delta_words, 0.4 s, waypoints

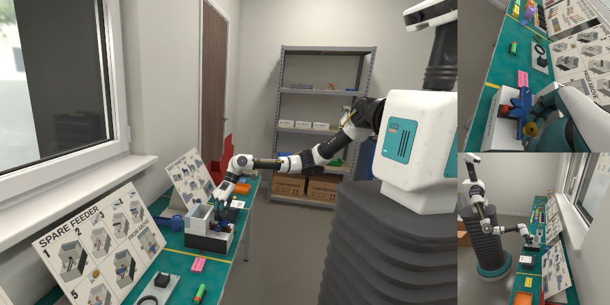R 1 548 965, -1 100 1, -59 1 -81, 16, tips 15 32 124, 24 63 124, 6 63 124, -10 43 56, -22 41 51. Base. Camera 1424, 1 27 96, 100 -4 0

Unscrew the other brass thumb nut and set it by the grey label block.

R left 2 away 1 ccw 44 tipright 1 close 14t501522492i498489496m500490496r500500500l501499501 B500500500
